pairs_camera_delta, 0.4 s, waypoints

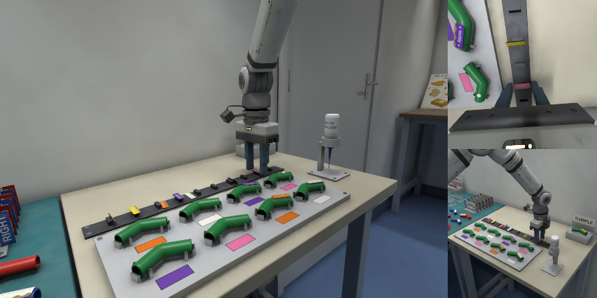R 87 48 645, 4 97 25, -60 -17 78, 41. Camera 235, -4 -97 -25

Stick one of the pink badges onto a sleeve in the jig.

position x=+0 y=-1 z=+0 grip=-10
